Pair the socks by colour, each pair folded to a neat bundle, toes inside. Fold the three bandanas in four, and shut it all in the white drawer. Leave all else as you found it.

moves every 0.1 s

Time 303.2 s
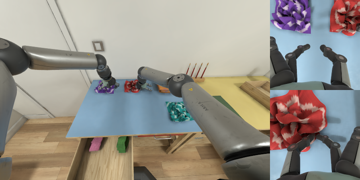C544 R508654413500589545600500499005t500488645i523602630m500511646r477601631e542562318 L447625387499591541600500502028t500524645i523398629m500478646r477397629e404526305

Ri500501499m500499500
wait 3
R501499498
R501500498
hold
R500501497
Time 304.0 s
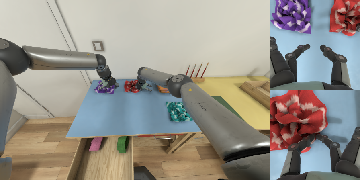C544 R508654413500589545600500499004t500489645i523603629m500510646r477601631e541563318 L447625387499591541600500502028t500524645i523398629m500478646r477397629e404526305

hold
R501500498
hold
Rt500499501
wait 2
R502500496
R503500494
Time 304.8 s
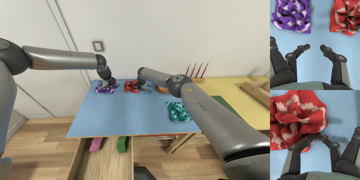C544 R508654413500589545600500499004t500489645i523603629m500510646r477601631e542563318 L447625387499591541600500502028t500524645i523398629m500478646r477397629e404527306

R505500492
R507500490
R508500488
R509500488t500499500
R509500488
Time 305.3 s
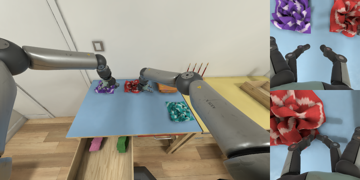C544 R511654409500589546600501499004t500488645i523603629m500510646r477601631e551560319 L447625387499591541600500502028t500524645i523398629m500478646r477397629e404527306

R508500488
R508500488
R508500489
R508500489
R507500488t500501500
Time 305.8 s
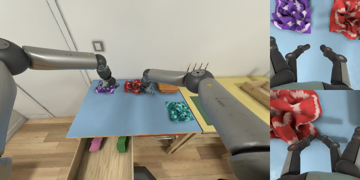C544 R515654403500589545600501499005t500487645i523603629m500510646r477601631e560558319 L447625387499591541600500502028t500524645i523398629m500478646r477397629e404527306

R508500488
R508500489
R507500490500499499500
R505500492
R503500495t500501500
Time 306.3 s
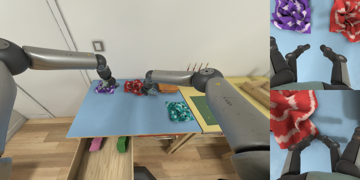C544 R518654398500589546600500499004t500488645i523603629m500510646r477601631e566556318 L446625387499591541600500502028t500524645i523398629m500478646r477397629e404527306

R502500497
hold
hold
hold
R501499499t500498500m500502500 L504503502t500502500m500498500
R501497499t500494500m500505500 L508508505t500503500m500496500
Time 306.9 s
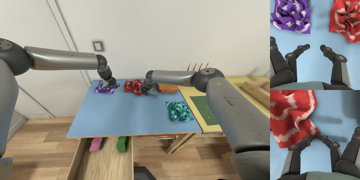C544 R518654398500589545600500499005t500488645i523603629m500511646r477601631e566556318 L448627388499591540600500502029t500524645i523398629m500477646r477397629e405527306

R501495499500499500500t500489500m500509500 L513513509t500503500
R501494499500498500500t500489500m500511500 L515515512
R500494499500497500500t500488500m500512500 L516517512
R500494499t500489500m500511500 L516516511
R499495499500498500500 L515515511
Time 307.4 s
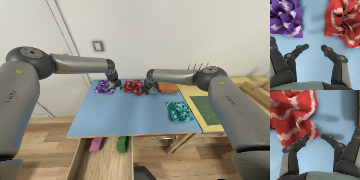C544 R518652398499589545600500503036t500473645i523603629m500526646r477601631e568554318 L456636395499592540600500502035t500527645i523398629m500475646r477397629e414534311

R499496499500497500500 L514514511
R499496499500496500500 L515514511
R498497499500495500500 L515512510e519523507
R494498498500493500500 L516510509e519523506
R492498497500491500500 L515509508
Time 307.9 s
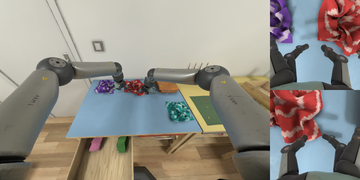C544 R516651397494589545599500513042t500469645i523603629m500529646r477601631e568553318 L464643401499592540600500502035t500527645i523398629m500475646r477397629e425544315

R491498496500490500500 L514509508
R491498497500490500500 L512510508
R493500498500491500500 L508512508
R495501499500493501500 L504515506
R499505499500496500500 L501514505
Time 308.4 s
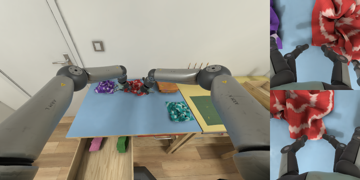C544 R512651397487589543596500529042t500469645i523603629m500529646r477601631e569552317 L469650406499592540600500502035t500527645i523398629m500475646r477397629e435552316

R500507498 L500512503
R499505498 L500507500
hold
hold
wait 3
L499499498
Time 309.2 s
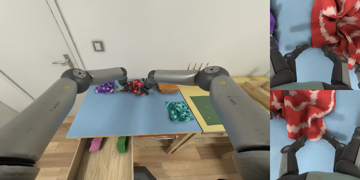C544 R512653397487589543596500529042t500469645i523603629m500529646r477601631e569554318 L469653407499591541600500502035t500527645i523398629m500475646r477397629e436555316

R499499499 L498499498
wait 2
R500499499
hold
R500500499
R500501499 L499500499
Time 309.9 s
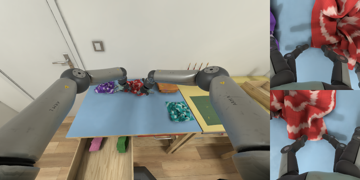C544 R512653397487589543596500529042t500469645i523603629m500529646r477601631e568554318 L468653407499591541600500502035t500527645i523398629m500475646r477397629e436555316

R500501500 L499501499
R499501500 L500502499
R499501500 L500501499
R500501500 L499501499
R500501500 L499501500
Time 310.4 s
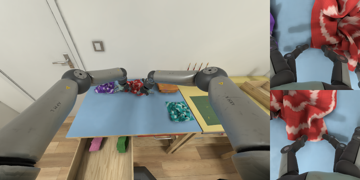C544 R512654397487589543596500529042t500469645i523603629m500529646r477601631e568555318 L468654407499591541600500502035t500527645i523398629m500475646r477397629e437556316

L500502500
R500501500500500500500
L499502499
Lt500501500
hold
Lm500500501
Rt500503500m500497500
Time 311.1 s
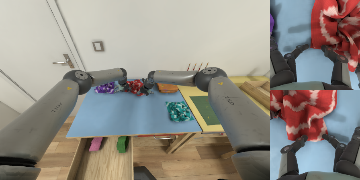C544 R512654398486589543596500530041t500469645i523603629m500528646r477601631e568555318 L468654408499591541600500502034t500527645i523398629m500475646r477397629e437557317

R500502499t500505500m500496500 Lt500501501
Rm500496500
Rt500505500m500496500
R501503500t500505500m500496500
Rt500505500m500496500
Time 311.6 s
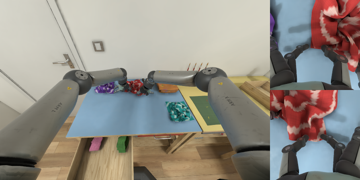C544 R512654398486589543595501530032t500473645i523603629m500523646r477601631e568555318 L468654408499591541600500502034t500527645i523398629m500475647r477397629e438557317

Rt500505500m500496500
Rt500506500m500496501 Lt500501500
Rm500496500 Lm500498500
R502502499t500506499m500495500
Rt500506500m500495500r500501499
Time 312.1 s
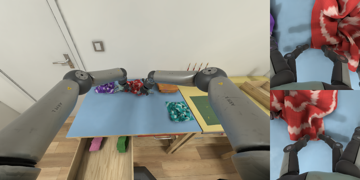C544 R512654398486589543596501530022t500477645i523603629m500517647r477601630e568555318 L468654408499591541600500502034t500527645i523398629m500475646r477397629e438557317

Rt500506500m500495500 Lm500498501
R501503499t500506500m500495500
Rt500506500m500495500r500502498
R502503500t500507499m500495500
Rt500507499m500495500
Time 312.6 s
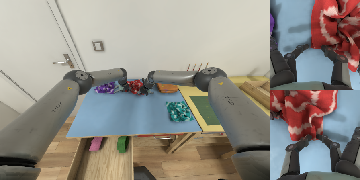C544 R511654398486589543596501530010t500482645i523603629m500510647r477600631e568555318 L468654408499591541600500502034t500527645i523398629m500475646r477397629e438557317

Rt500507499m500494500
Rm500494500
Rt500506500m500494500 Lt500502501
Rm500494500
Rt500506499m500495499 Lm500497501
R502503499m500497499
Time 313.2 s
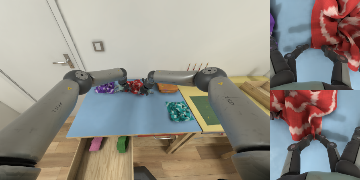C544 R512654398486589543596500530001t500486646i523603629m500505648r477600631e568555318 L468654408499591541600500502034t500527645i523398629m500475647r477397629e438557317

Rt500515494i500497502m500479489r500501499
Rt500526486i500494505m500464475r500498501
R501502499t500534479i500494505m500455461r500495504
Ri500494505m500455462r500494505
R501503499i500494505r500495503
Ri500493505r500497502 Lm500497501
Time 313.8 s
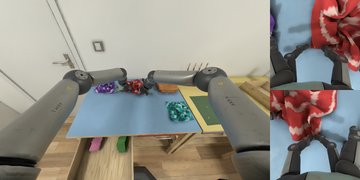C544 R512654398486589543596500530000t500487646i523594636m500504647r477591639e568555318 L468654408499591541600500502035t500527645i523398629m500475647r477397629e438557317

Ri500493504r500498502
Ri500493504r500494503
R501502499i500493504r500497502
Ri500493504r500499500
R500503499i500493504
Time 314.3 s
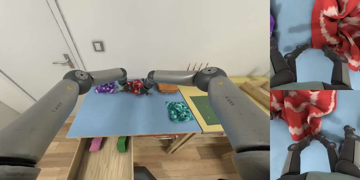C544 R512654398487589543596500529000t500487646i523583643m500504647r477587641e568555318 L468654408499591541600500502035t500527645i523398629m500475647r477397629e437557317

Lm500497501
Ri500497501
hold
Ri500498500 Lt500502500
hold
hold
R500502499
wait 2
Lm500496501
hold
Lt500501501
hold
Lt500500501
hold
Lt500501500
L499502498t500501500
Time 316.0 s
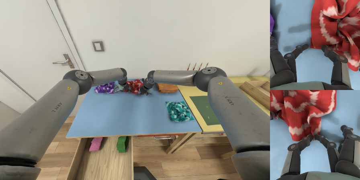C544 R512654398487589543596499529000t500487646i523577645m500504647r477586642e567555318 L468654408499591541600500502035t500527645i523398629m500474647r477397629e437557317

L497501495m500497500
L496501491
L494501487m500498500
L493500485
L493500484t500498499m500502499
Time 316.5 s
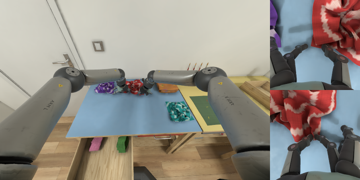C544 R512654398487589543596499529000t500487646i523577645m500504647r477586642e567555318 L466654402499591541600500502038t500528645i523398629m500472647r477397629e431554316

L494500484t500494498i500502502m500508498r500503503
L494500485t500491498i500506505m500513497r500506505
L493499485t500501501i500501501m500499501r500502501
L493499485i500498498m500496502r500498498
L493500485t500505501
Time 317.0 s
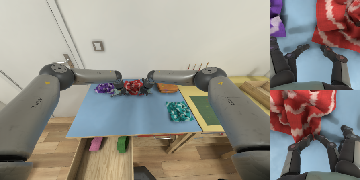C544 R512654398487589543596499529000t500487646i523577645m500504647r477586642e567555318 L463654394499591541600500502032t500525645i523399631m500476647r477399631e422550316

L493500485
L494500486499500500500m500499500
L495500488
L497501492
L499500496m500499500
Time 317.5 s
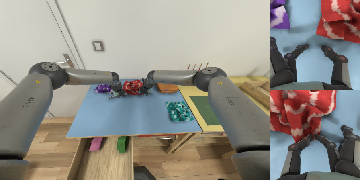C544 R512654398487589543596499529000t500487646i523577645m500504647r477586642e568555318 L460654389499591540600500502034t500527645i523398629m500475647r477398629e416548314

hold
Lm500498500
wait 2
L501495500500501500500t500502500m500496500
L502491501500502500500t500504500m500495500e498500499
L504489504501504500500m500497500e499502500
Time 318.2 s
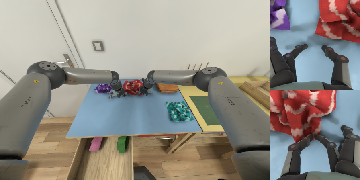C544 R512654398487589543596499529000t500487646i523577645m500504647r477586642e567554318 L461652389500592540600500500041t500530645i523398629m500471647r477398629e416547314

L507491507501505500500t500502500e502505501
L512494510501506500500m500501500
L517497512501506500500
L517498513501506500500
L516498514501507500500
